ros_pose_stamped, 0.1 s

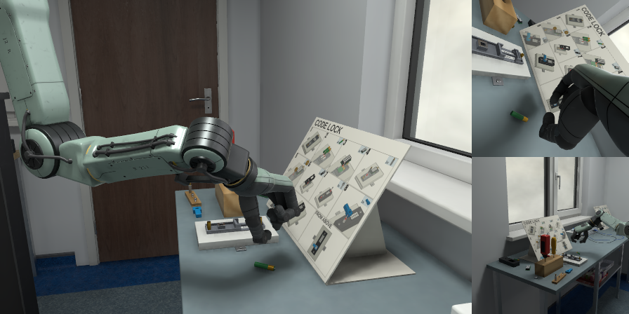R 578 30 80, 27 4 -96, 42 89 15, 9, tips 22 36 129, 24 77 131, 8 52 90, -14 48 80. Base. Camera 623 -619 398, -18 96 -24, 98 18 -1
pose: {position: {x: 0.5784, y: 0.0305, z: 0.0802}, orientation: {x: 0.226, y: 0.965, z: 0.049, w: 0.128}}
gripper: {position: 0.0094}
thumb: {thumb_x: 0.0222, thumb_y: 0.0360, thumb_z: 0.1292}
index: {index_x: 0.0237, index_y: 0.0769, index_z: 0.1307}
middle: {middle_x: 0.0081, middle_y: 0.0522, middle_z: 0.0899}
ring: {ring_x: -0.0135, ring_y: 0.0484, ring_z: 0.0801}
base: {forward: 0.0000, left: 0.0000, turn_left: 0.000}

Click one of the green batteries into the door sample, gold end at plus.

pose: {position: {x: 0.5855, y: 0.0307, z: 0.0565}, orientation: {x: 0.170, y: 0.983, z: 0.029, w: 0.063}}
gripper: {position: 0.0096}
thumb: {thumb_x: 0.0221, thumb_y: 0.0360, thumb_z: 0.1292}
index: {index_x: 0.0237, index_y: 0.0771, index_z: 0.1308}
middle: {middle_x: 0.0081, middle_y: 0.0530, middle_z: 0.0897}
ring: {ring_x: -0.0135, ring_y: 0.0484, ring_z: 0.0802}
